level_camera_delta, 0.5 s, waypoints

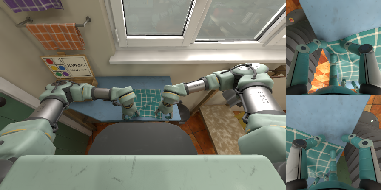R 137 605 272, 0 100 0, -25 0 -97, 44, tips 0 -31 147, 26 16 146, -25 14 146. L -81 605 263, 0 100 0, -26 0 96, 36, tips 0 26 145, 22 -13 145, -22 -13 145. Base. Head 0 54. Camera 619, 0 82 58, 100 0 0

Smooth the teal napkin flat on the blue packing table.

R500500500499500500487t500507498i491494497m508496497 L500501501500500500494t500497499i494503498m506503498 B500500500
